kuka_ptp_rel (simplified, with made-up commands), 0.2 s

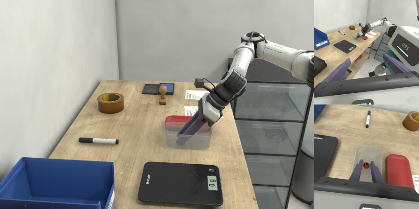R joints 83 107 -92 136 -131 75 82, 355 -525 902, 42 -42 -81, -71 -70 0, 31. L joints 80 39 -47 90 -47 90 -29, 408 59 1158, -31 -82 -49, -94 19 29, 128. Torso joints 319. Camera 1008 134 1464, -58 -70 -43, -77 64 0

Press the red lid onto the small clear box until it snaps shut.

R: PTP_REL {A1 0.78, A2 0.48, A3 1.92, A4 0.51, A5 2.06, A6 1.57, A7 -1.30}
L: PTP_REL {A1 -0.02, A2 0.06, A3 0.03, A4 0.07, A5 0.03, A6 -0.01, A7 0.01}
